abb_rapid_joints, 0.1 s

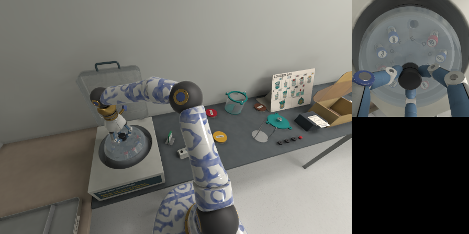R joints 4 46 60 85 -44 73 -147, 501 269 203, 3 -3 -100, -88 -47 -1, 26, tips 0 -22 146, 19 11 146, -16 10 146. Torso joints 583. Base. Camera 18 129 770, 68 -20 -71, -28 -96 0
MoveAbsJ [4.5,46.2,60.4,85.1,-43.6,73.5,-146.9], vmax, fine, tool0;
g_MoveTo 25.8;
Set_thumb [0.0,-21.6,146.3];
Set_index [18.5,11.2,145.9];
Set_middle [-16.4,10.2,145.6];
Set_torso [583.1];
Set_base [0.0,0.0,0.0];

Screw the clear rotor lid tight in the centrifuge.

MoveAbsJ [4.5,46.6,59.9,85.9,-44.0,72.4,-146.6], vmax, fine, tool0;
g_MoveTo 11.0;
Set_thumb [1.0,11.5,126.2];
Set_index [-16.6,-13.4,116.9];
Set_middle [14.7,-13.7,118.6];
Set_base [0.0,-0.1,0.0];
